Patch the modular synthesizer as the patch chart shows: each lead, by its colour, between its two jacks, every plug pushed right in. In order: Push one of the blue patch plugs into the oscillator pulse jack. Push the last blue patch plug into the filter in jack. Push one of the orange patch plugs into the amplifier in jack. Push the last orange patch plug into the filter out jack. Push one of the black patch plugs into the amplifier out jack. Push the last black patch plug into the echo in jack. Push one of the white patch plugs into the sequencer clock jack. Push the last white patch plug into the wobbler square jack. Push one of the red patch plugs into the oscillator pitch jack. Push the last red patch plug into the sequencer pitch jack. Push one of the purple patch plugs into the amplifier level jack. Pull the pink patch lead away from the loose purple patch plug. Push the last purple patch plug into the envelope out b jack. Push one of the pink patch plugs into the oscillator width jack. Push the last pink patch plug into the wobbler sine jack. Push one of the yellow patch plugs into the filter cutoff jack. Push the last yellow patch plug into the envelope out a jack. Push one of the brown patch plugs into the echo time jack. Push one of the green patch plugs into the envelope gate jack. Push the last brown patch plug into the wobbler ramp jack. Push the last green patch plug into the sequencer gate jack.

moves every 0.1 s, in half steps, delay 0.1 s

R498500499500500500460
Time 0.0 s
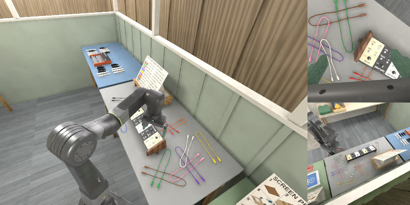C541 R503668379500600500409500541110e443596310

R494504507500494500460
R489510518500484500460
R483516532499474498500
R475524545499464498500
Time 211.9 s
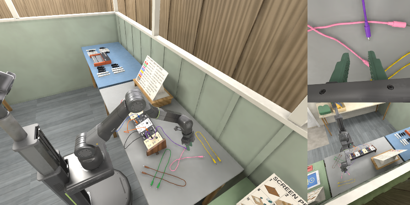C541 R569737401526595483549502587032e476632403

R486494513471438513500
R488494513471438515500
R488496513473440515500
R488496513473440515500
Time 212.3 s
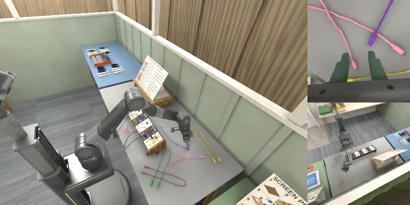C541 R566737404526593475497527596032e474632407

R488494511471438515500
R488494511470440517500
R488494513470440517500
R490494514472440519500
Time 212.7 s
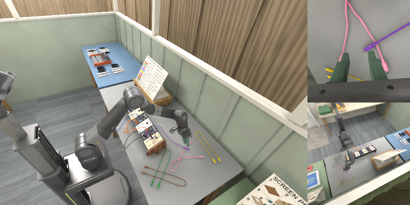C541 R564736407529590467451544575032e473631410

R490494514472440519500
R490496512470442519500
R490496512469442520500
R492496512469442520500
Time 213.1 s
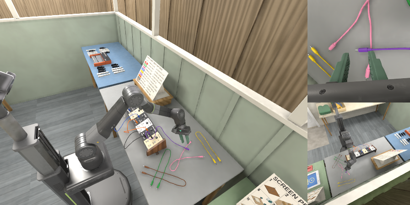C541 R563735409531587461421546540032e472631413

R492496512469442520500
R493498510469442522500
R493500510467444522500
R495502511467444522500
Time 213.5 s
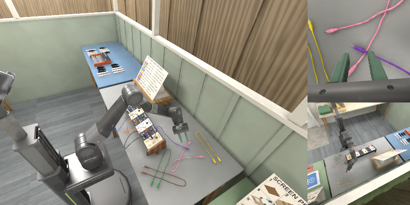C541 R561735412535582456407535491032e471631416

R497504510469446522500
R498508506471450523500
R499510504472456519500
R502518501477464516500
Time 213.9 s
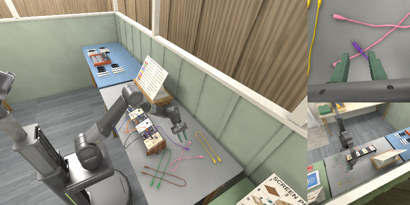C541 R561736414540578452415512449032e471633418

R505528495482472512500
R509532490490484507500
R510528488498496501500
R505518489502502499500
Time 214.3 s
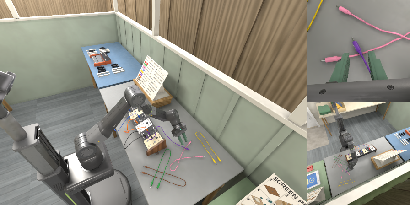C541 R563742413542576450425499434032e474637419

hold
hold
R498498499
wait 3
R501500498
hold
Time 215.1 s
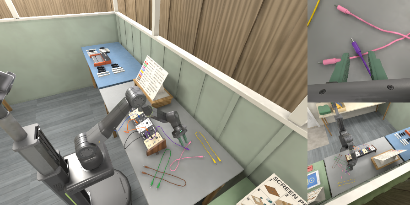C541 R563744412542576451424500435032e475638419

hold
hold
R504506495499500498500
R510514488497500497500
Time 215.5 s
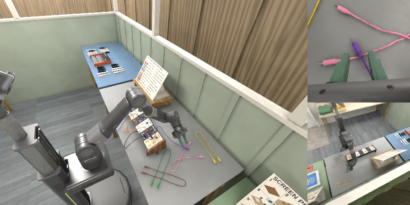C541 R564744412543576450424500435032e475638419

R515520483497500497500
R516522482497498497500
R513520483
R510518486
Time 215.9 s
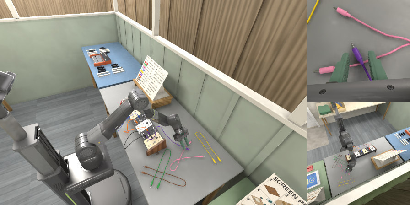C541 R567749408544574449424500435032e479642418

R507512490
R504506493
R501502496
R498502499500500500468
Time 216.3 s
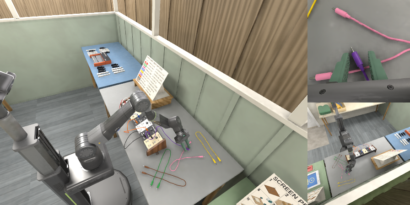C541 R569752406544574449424500434032e481644417

R498500499
hold
hold
hold
hold
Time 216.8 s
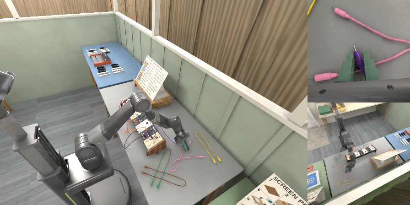C541 R569752406544574449424500435010e481645417

hold
hold
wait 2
R498484499
R498466499
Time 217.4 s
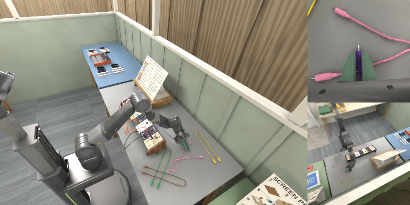C541 R569752406544574449424500435009e481645417

R497444495498500499500
R496426491498500501500
R491408487495500505500
R486394484492500506500
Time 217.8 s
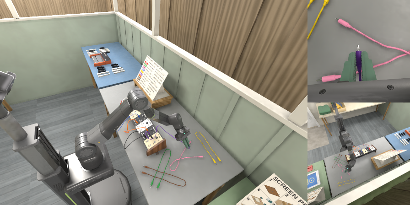C541 R569741405544573448425499434009e477638415

R480384482492498506500
R474380480493498509500
R464380480493498509500
R457384484493498510500
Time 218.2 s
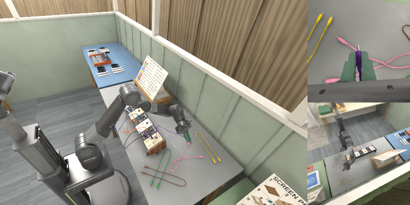C541 R565717401541573445426492433009e467626411

R448386485494498513500
R441390488496498513500
R432394491498498514500
R425400493500496516500
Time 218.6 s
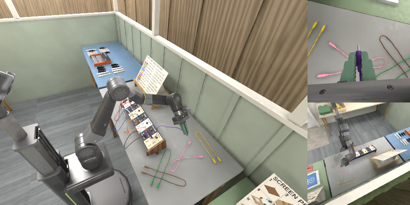C541 R554692398536574443429483432009e453613405

R418406496499494518500
R411412498501494519500
R404418500502494521500
R397426504504492524500
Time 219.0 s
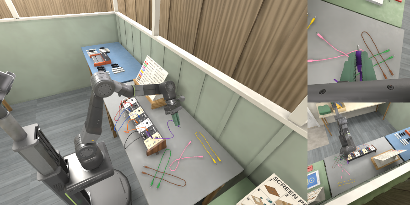C541 R537671397529578445434474429009e436604399

R390436506505490526500
R383446509506490529500
R378458511510488532500
R375470515511484534500
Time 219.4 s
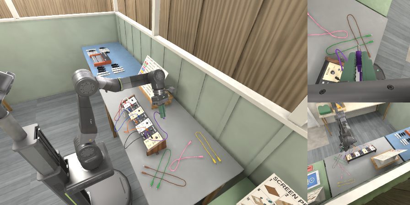C541 R513657399518585450446466423009e419598392

R372484518512482539500
R371500524513480543500
R373522529514476546500
R381542533517472550500
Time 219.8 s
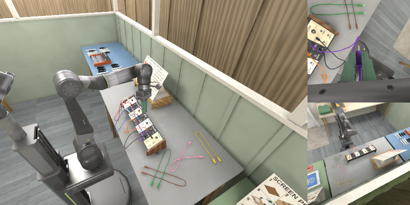C541 R485653403500591459468461414009e405596384

R396564537517472550500
R415582543517472549500
R441598548519472543500
R465610550521472535500
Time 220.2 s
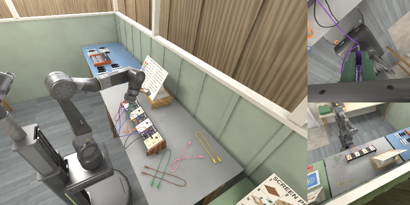C541 R462666411475591467502466406009e401595382

R489614553523476527500
R510612555524478517500
R526608555526480510500
R539604555526480503500
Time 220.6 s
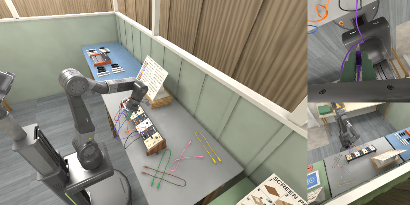C541 R459690422461589475526485405009e412597392

R548598551523484498500
R550592545520488495500
R543584533514490496500
R535574524507494496500
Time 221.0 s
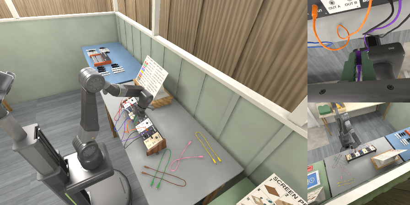C541 R468712433462591485538501408009e426602405

R527564516
R518554509
R513540506
R509526505
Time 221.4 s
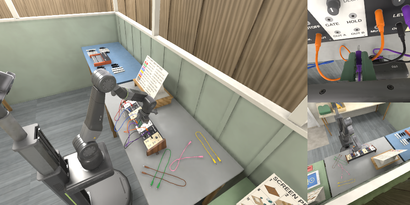C541 R475727437464592487541504409009e437608413

R504512501
hold
hold
hold
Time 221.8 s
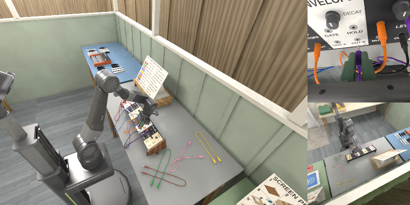C541 R476730438464592487541503409009e439610416

hold
R501500498
R500502500502500501500
R501504502
R501506502502500501500
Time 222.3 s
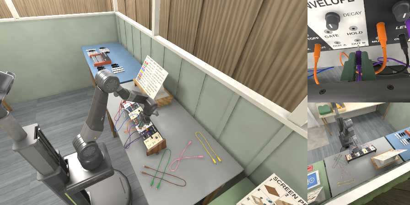C541 R476731438464592488541504409009e439610416

R502508501
R502508501
R502508501
R502510501
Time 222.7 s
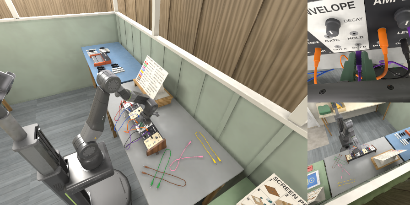C541 R477733439464592489541505409009e441611417

R504510501
R504512501
R504514501
R504512501
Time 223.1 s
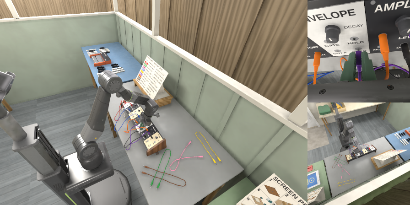C541 R478735439463592488541505409009e443612418

R504516501
R506518502
R504514501
hold
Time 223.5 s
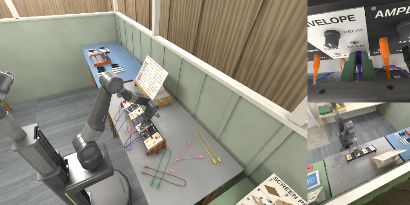C541 R478736440463592488541505409009e444614419

hold
R500506500
R498500499501500498510
R498498499501500498509
hold
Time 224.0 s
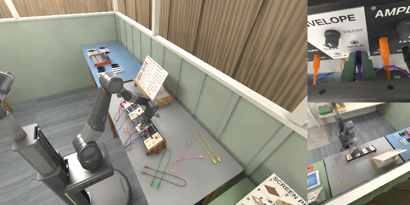C541 R478736440463592488541505409009e444613419

hold
hold
hold
hold
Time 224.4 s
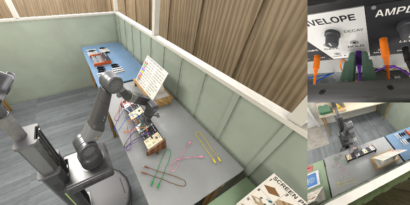C541 R478736440463592488541505409018e443613419

hold
R499498498
R502486499
R508468500
R513450504
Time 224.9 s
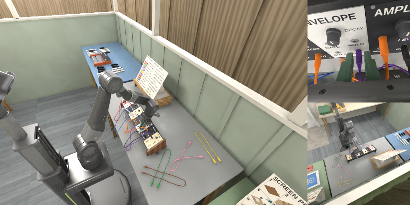C541 R479734440464592489541505409018e443613418

R516434502
R509416498
R507404491499502496508
R529404479493508481500
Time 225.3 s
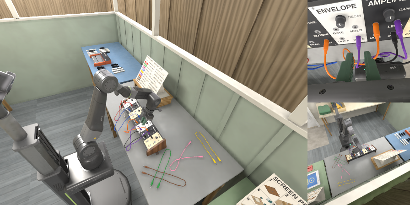C541 R482718440464593489541505409018e438609413

R558414471487514465500
R583434463484520454500
R599454457482524445500
R610476456481524443500
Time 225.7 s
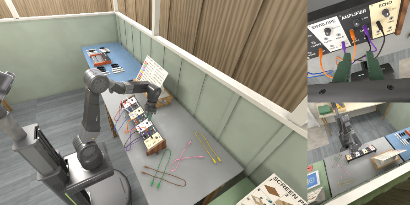C541 R496701433489598482528486405026e430603405

R614494455481524441500
R615510453483522441500
R612518450485520444500
R608526447486518446500
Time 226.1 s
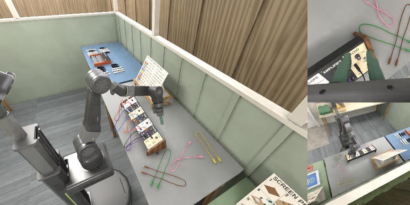C541 R521700423526591468500467406026e432604405

R606532449490514447500
R601536450493508450500
R598538449497504453500
R593540451502500457500
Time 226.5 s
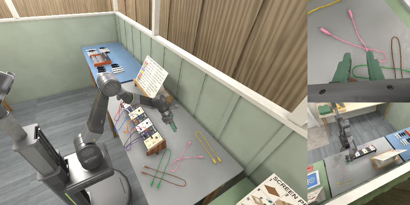C541 R544707412553574458477465409026e444609407

R587542456506496462500
R580544458509492467500
R575548461512490472500
R569548463517488478500
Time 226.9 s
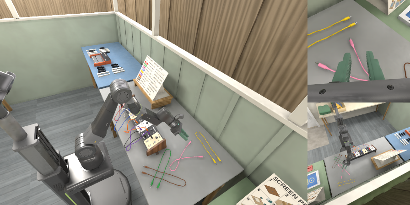C541 R563715402572558463471476407026e458617403

R564550466518488482500
R557552468518486488500
R549556472517486492500
R539560478515488498500
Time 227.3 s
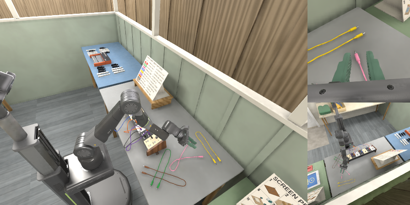C541 R579727395582553478478493403026e474627390

R532562484514488502500
R521560491511490505500
R514554496507492506500
R510540501
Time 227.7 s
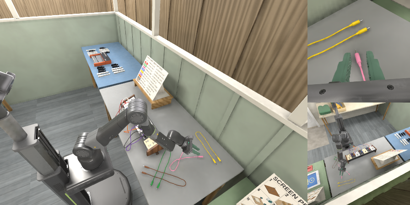C541 R584739392582556487485500401026e481633384

R506528500500500500500
R502512501
hold
hold
